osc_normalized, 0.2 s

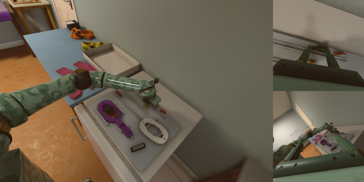R 384 -196 335, 31 95 -5, 87 -30 -39, 110. L 673 249 30, 45 10 -88, 22 -97 0, 50. Camera 300 -51 613, 42 53 -74, 84 -54 10

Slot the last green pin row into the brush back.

[0.000, 0.000, 0.000, 0.000, 0.000, 0.000, -1.00, 0.004, -0.002, 0.059, 0.000, 0.000, 0.000, 0.24]
